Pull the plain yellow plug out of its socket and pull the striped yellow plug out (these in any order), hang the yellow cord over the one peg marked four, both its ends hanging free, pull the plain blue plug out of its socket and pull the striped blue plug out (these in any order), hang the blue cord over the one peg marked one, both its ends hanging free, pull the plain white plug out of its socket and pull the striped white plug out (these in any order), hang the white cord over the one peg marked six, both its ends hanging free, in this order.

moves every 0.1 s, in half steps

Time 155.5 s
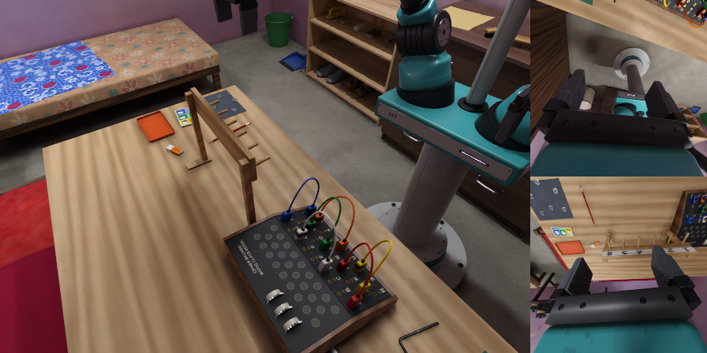C545 R477571445501600500560500420094 L588576332499600499440500580094

R500500500500500500460 L500500500500500500460
R501506504500496500460 L495514505499500502460
R503516511500488500460 L486534513496502505460
R504530522500480500460 L476556520493504510460
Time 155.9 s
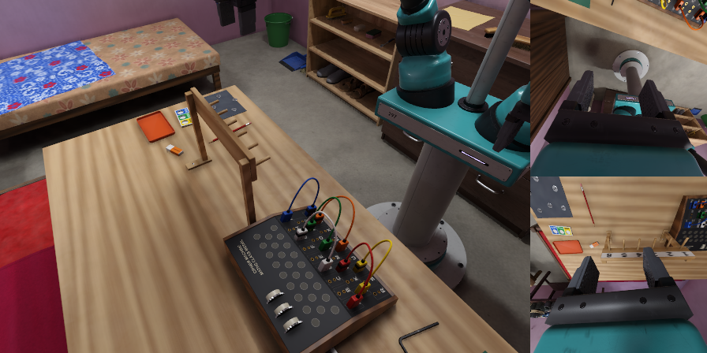C545 R478573447501600500565500424065 L586581334497600498441500581067

R506542531500474500462 L468574524492504512460
R507552535500468500500 L465584530490504514460
R506554537500464500500 L462590531489506516467
R508554540500464500500 L462590533489506518500
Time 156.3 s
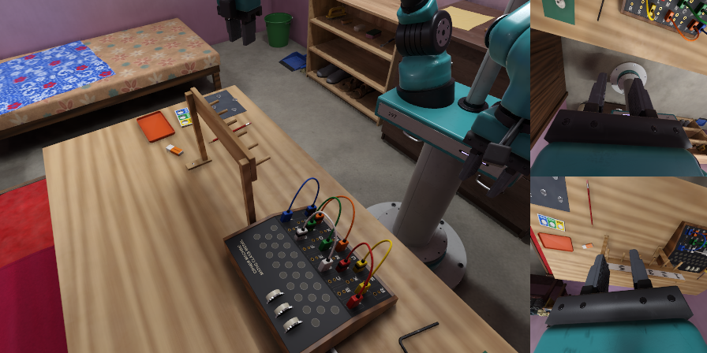C545 R479585455501600500582500442032 L578600340486599491444500583031

R506556539500464500500 L462590531489506516500
R507552535500466500500 L465586530491506516500
R507548533500468500500 L466580526492504514500
R508542531499472502500 L470572525492504514500
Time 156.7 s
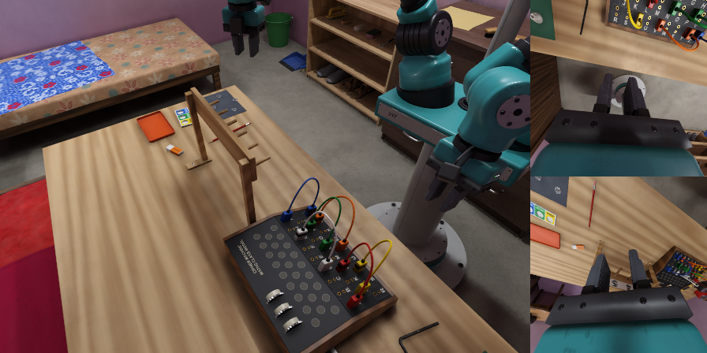C545 R481596463501600500594500465032 L570618346475596484447500585021

R504538528499476502500 L475560522492504512500
R504532522500478500500 L478550519495502511500
R504532522500478500500 L479548517495502509500
R505538526500476500500 L482542514495504509500
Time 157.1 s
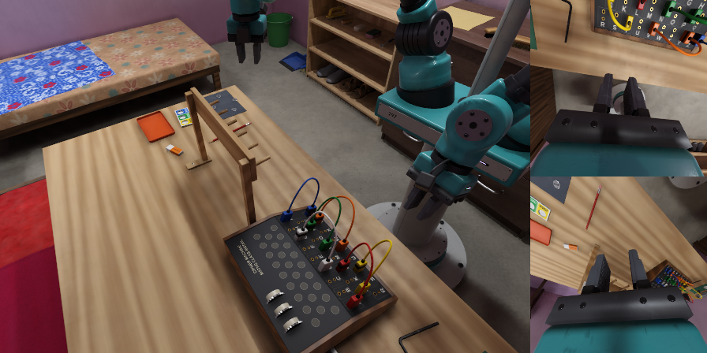C545 R482603468500600500598500482032 L565629350468593481449500586021

R505548533500470500500 L486538513496504507500
R506554537500466500500 L489526509498502506500
R508556540500464500500 L495512505
R508554540500464500500 L498502499
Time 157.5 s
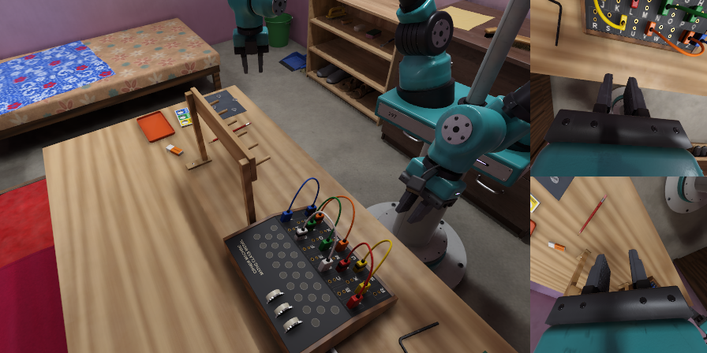C545 R483615476500600500600500508032 L563634352465591480450500587021

R508556538500464500500
R508556538500464500500
R508554540499464502500
R506552537501466502500
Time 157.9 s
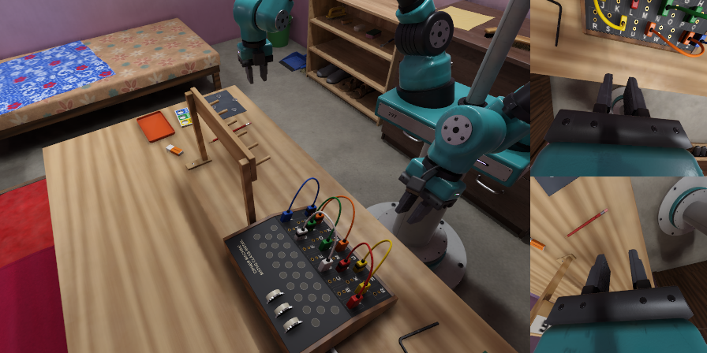C545 R485628485500600500594500535032 L563634352465591480450500587021

R508546531502470501500
R505538526500476500500
R503524518500484500500
R501514511500490500500
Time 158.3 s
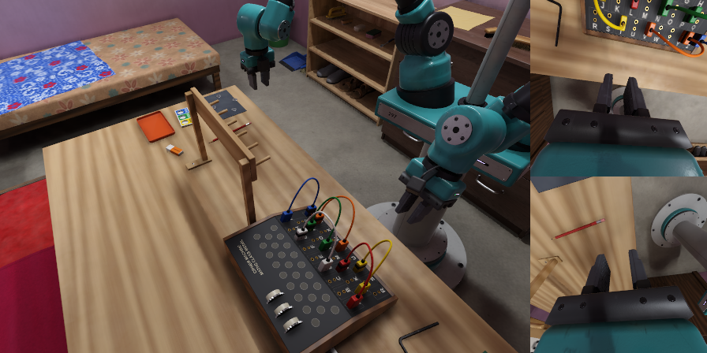C545 R486635490500600500587500550032 L563634352465591480450500587021

hold
R500500500
hold
R500500500
L488496492
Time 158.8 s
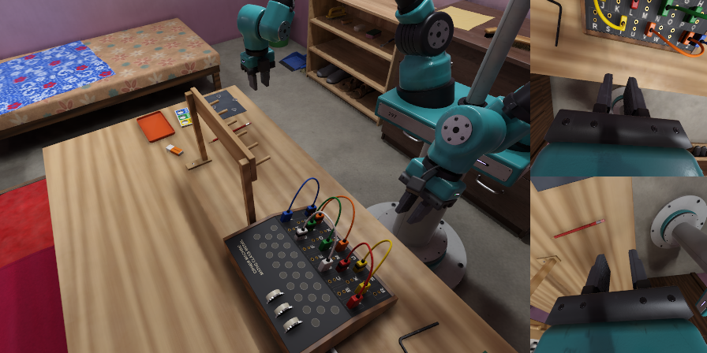C545 R486635490500600500586500550032 L563634352465591480450500587021

L467488478
L456498473
L457520475
L466542480
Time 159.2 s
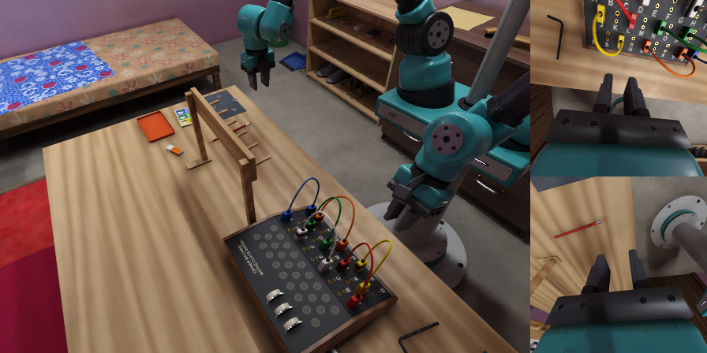C545 R486635490500600500587500550032 L555634347465592480450500587021

L475556485
L479564488
L480564490
L482554491
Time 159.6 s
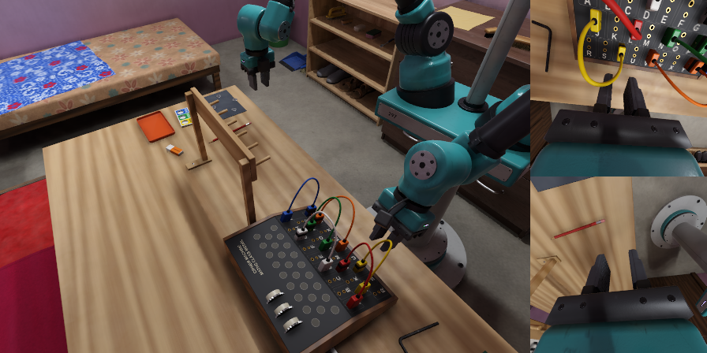C545 R486635490500600500587500550032 L549647344465592480450500587021

L486546492
L491528495
L497514497
hold
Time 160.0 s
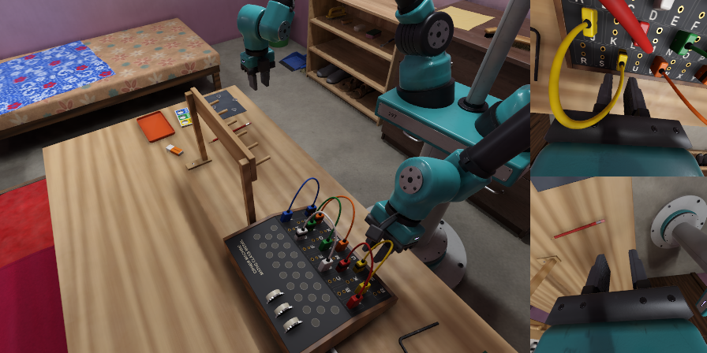C545 R486635490500600500587500550032 L547654342465591480450500587021

hold
L498502499
L490514493
L479526486
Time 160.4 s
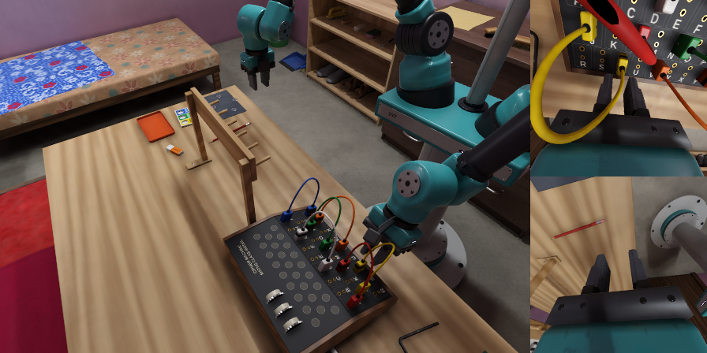C545 R486635490500600500587500550032 L546656341465591480450500587021

L475530485
L475530487
L486518492
hold
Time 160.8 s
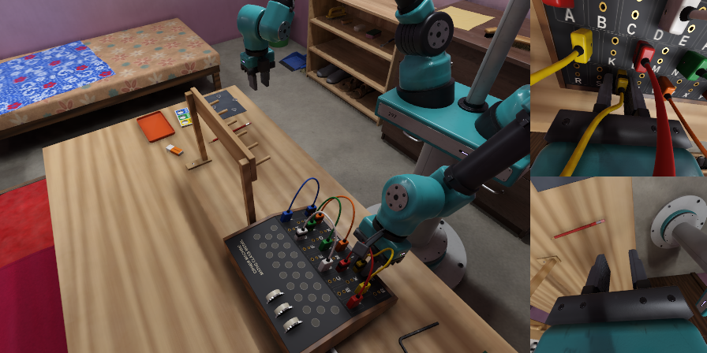C545 R486635490500600500587500550032 L542661339465591480450500587021

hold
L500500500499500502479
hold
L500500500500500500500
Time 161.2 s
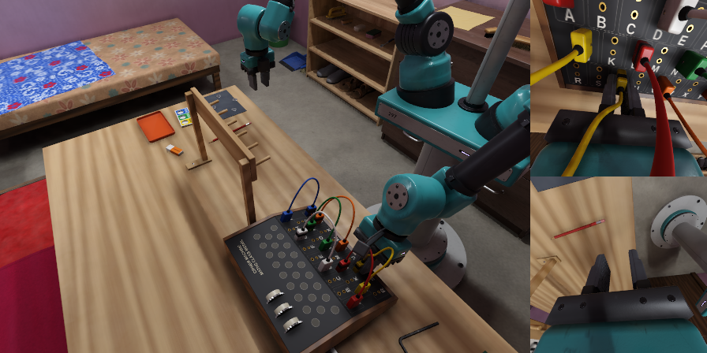C545 R486635490500600500587500550032 L542661339464591480450500587012

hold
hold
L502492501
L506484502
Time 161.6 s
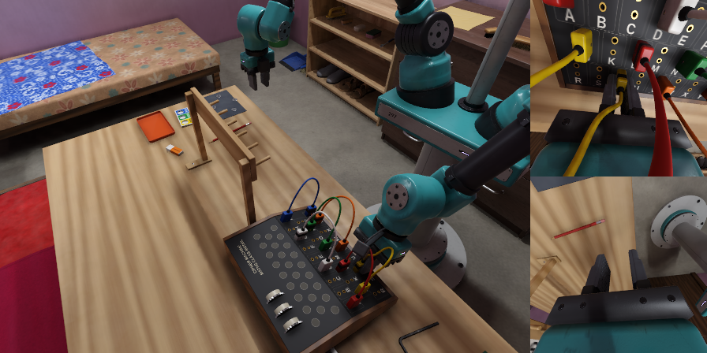C545 R486635490500600500587500550032 L542661339465591480450500587011

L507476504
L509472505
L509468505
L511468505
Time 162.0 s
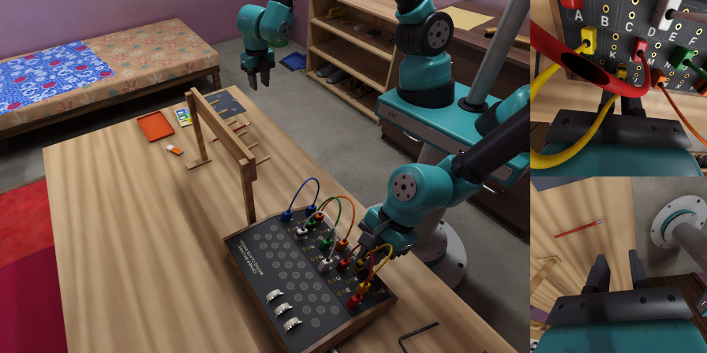C545 R486635490500600500587500550032 L544655340464591480450500587011

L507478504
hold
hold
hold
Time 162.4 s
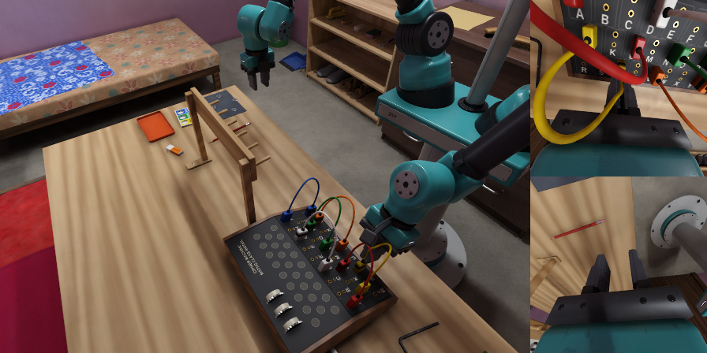C545 R486635490500600500587500550032 L544654340465591480450500587003

hold
L500492500500500500518
hold
hold
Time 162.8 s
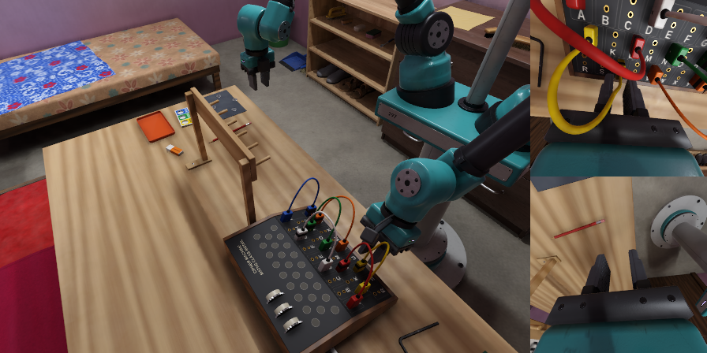C545 R486635490500600500587500550032 L544653340465591480450500587021

L500500500
L498506499
L495518496
L493526496
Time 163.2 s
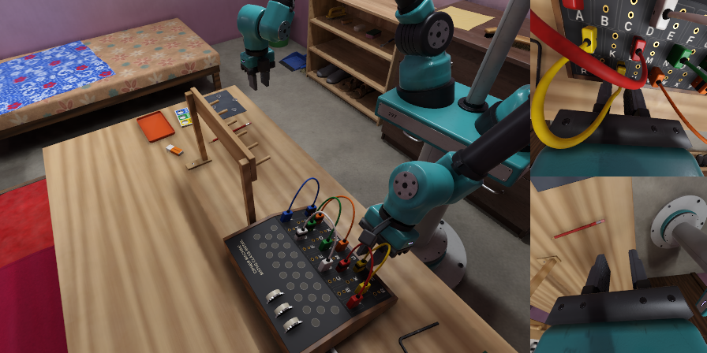C545 R486635490500600500587500550032 L544655340465591480450500587021

L491528495
L491528495
L491528493
L493522496
